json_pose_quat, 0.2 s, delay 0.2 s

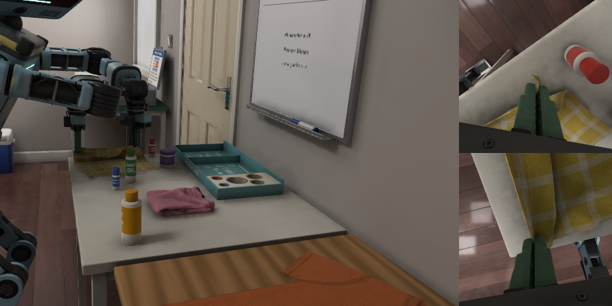R 295 106 827, -1 -6 -100, 10 -99 6, 2. L 500 134 831, 0 -1 -100, 75 -66 1, 3. Base. Camera 390 -1451 1248, 28 92 -26, 96 -27 7
{"right": {"position": [0.295, 0.106, 0.827], "rotation": [0.029, 0.998, 0.052, -0.005], "gripper": 0.002}, "left": {"position": [0.500, 0.134, 0.831], "rotation": [0.004, 0.912, 0.410, 0.000], "gripper": 0.003}, "base": [0.000, 0.000, 0.000]}

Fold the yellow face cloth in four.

{"right": {"position": [0.293, 0.123, 0.809], "rotation": [0.038, 0.998, 0.052, -0.003], "gripper": 0.005}, "left": {"position": [0.500, 0.152, 0.809], "rotation": [0.004, 0.906, 0.423, -0.001], "gripper": 0.000}}
